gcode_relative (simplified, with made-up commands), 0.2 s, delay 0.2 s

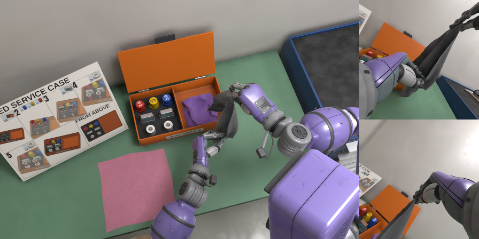R 490 -53 352, 72 19 -67, 64 18 74, 0, tips 14 42 126, 25 49 125, 7 52 126, -10 43 56. L 445 -16 170, 23 -91 -35, -97 -17 -20, 0, tips 15 -39 125, 22 -49 125, 4 -47 125, -12 -47 122. Base. Camera 69 255 1300, 39 -13 -91, -38 -93 -3

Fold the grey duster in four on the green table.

T2 G91 G1 X0.0 Y0.0 Z0.0 A0.0 B0.0 C0.0 S0.5
